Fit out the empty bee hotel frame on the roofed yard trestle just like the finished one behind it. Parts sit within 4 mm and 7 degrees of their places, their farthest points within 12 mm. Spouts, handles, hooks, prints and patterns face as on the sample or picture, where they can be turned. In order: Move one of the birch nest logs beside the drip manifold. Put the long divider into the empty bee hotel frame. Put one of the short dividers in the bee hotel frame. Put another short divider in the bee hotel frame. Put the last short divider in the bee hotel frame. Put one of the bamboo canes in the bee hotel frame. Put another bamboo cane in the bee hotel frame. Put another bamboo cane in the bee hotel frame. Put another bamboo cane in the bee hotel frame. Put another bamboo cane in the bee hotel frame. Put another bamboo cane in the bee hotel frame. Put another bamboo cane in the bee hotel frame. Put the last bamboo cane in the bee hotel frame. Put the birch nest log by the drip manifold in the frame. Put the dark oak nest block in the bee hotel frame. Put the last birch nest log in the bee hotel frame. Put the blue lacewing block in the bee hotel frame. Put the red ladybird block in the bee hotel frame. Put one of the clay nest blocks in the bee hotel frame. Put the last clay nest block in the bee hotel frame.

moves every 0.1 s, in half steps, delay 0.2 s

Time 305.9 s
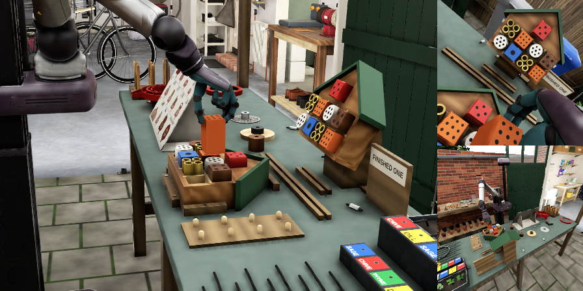C518 R497588574500600500596499527043t515516624i524574626m506574625r490542556l478542551e400488576

R473518461500504500500
R488514483
hold
hold
hold
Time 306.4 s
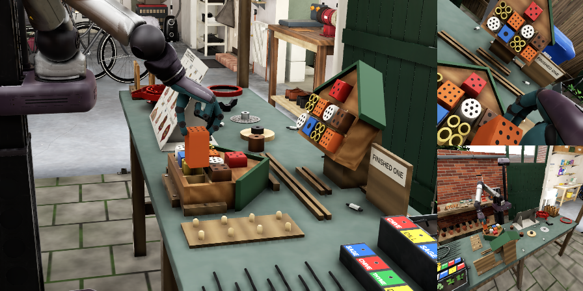C518 R489592562500600500597500524043t514516624i524574626m506574626r490543556l478542551e391493571

Rt502522496
hold
R499496504
R500496506
hold
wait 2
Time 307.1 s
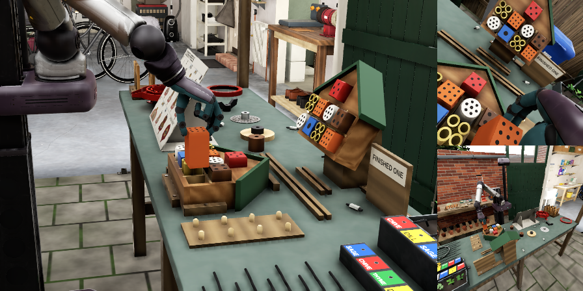C518 R489592562500600500597500524043t514516624i524574626m506574626r490543556l478542551e391493571

R499508504498504501500
R500522506499506503500t503523496
R500542506
R499552504
R497556503
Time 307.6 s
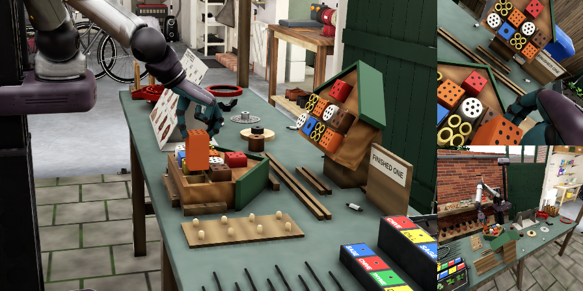C518 R489594563500600499598501522043t515516624i524574626m506574626r490543556l478542551e392493571

R499552503
R498554501
R499556503
R499550503
R499534503
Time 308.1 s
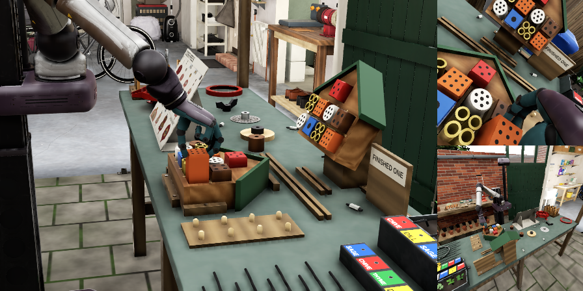C518 R489607563499600500598501521043t515516625i524574626m506574626r490543556l478542551e396499567

R498516501
hold
hold
R499498503
hold
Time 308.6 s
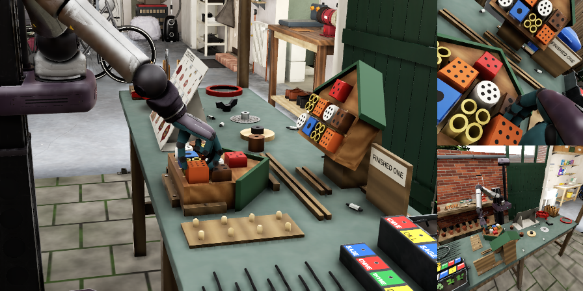C518 R489613563499600499598501521043t515516625i524574626m506574626r490543556l478542551e398503563

Rt501517497i499491498m500492498
Rt500506499i500497499m500497499
R499492503t500499500i500501500m500501500
R498484501t500497500i500503500m500503500
R498474501t500496500i500505500m500505500
R496468501t500486500i500516500m500516500r500498503l500498503
R493462505t500480500i500520500m500522500r500497504l500499503
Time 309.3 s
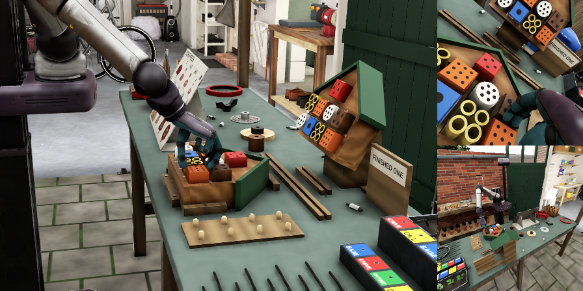C518 R489612563499600499598501521048t515514625i524576626m507577626r490543556l478542551e398503564

R482440515t500484500i500517500r500498506l501498506
R469418526l501499503
R457404534
R451404536r500500502l500500502
R459424529r500500502
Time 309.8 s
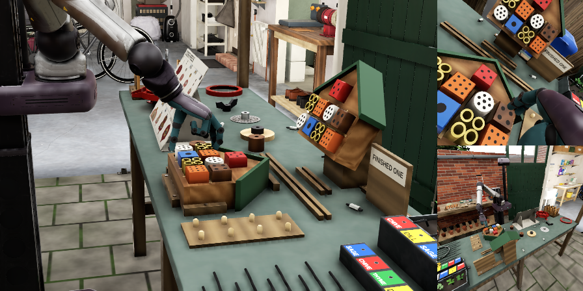C518 R486600565499600499598501521090t515494625i524599626m507599626r490540562l479540556e393495569

R471448521500500500500r500500502
R487474511r500500502l500500502
Rr500500502
hold
Rl501499501
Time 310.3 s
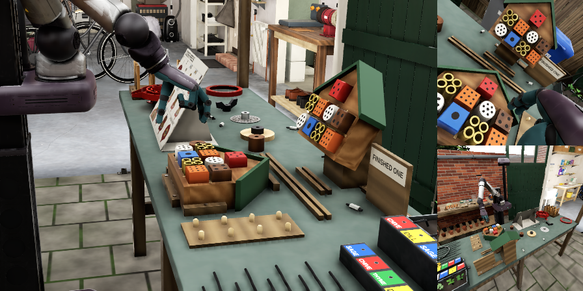C518 R479586570500600499598501521090t515494625i524599626m507599626r490540565l478540559e383485579

R499498503
hold
hold
hold
hold
hold
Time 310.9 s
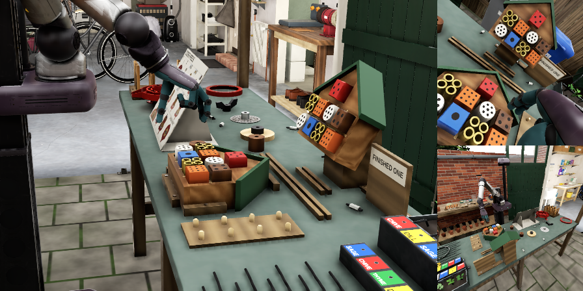C518 R479586570499600499598501521090t515494625i524599626m507599626r490540566l479539560e383485580

hold
hold
hold
hold
hold
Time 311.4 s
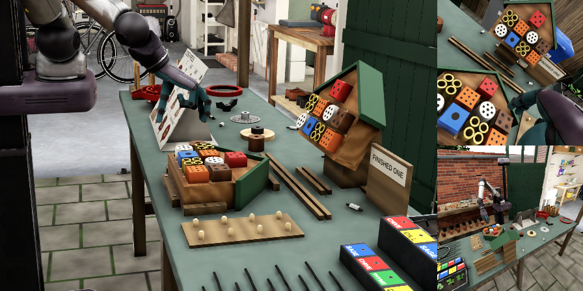C518 R479586570499600499598501521090t515494625i524599626m507599626r490540566l479539560e383485580

hold
hold
hold
hold
hold
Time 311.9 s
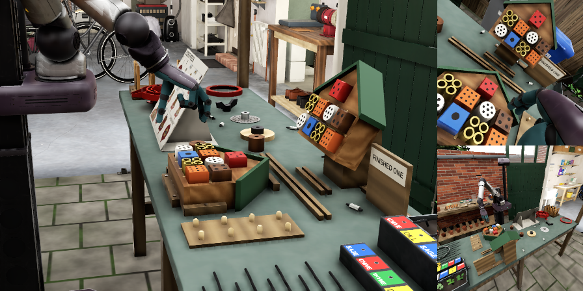C518 R479586570499600499598501521090t515494625i524599626m507599626r490540566l479539560e383485580

done
